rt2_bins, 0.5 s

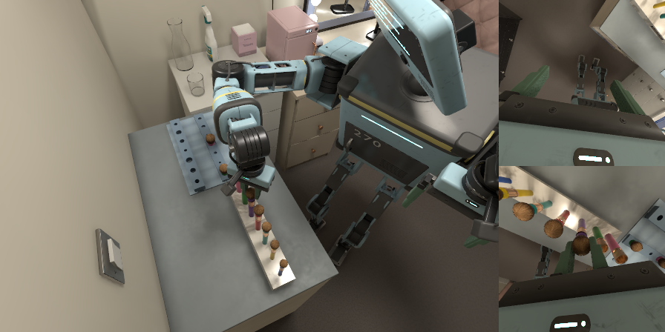R 499 -190 183, 0 1 -100, 33 -94 -1, 27. L 362 180 342, 0 0 -100, 0 -100 0, 110. Base. Camera 758 58 818, -41 -40 -82, -69 73 -1

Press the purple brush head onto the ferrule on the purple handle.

0 128 128 109 128 128 128 254 128 128 128 128 128 128 0 128 128 128
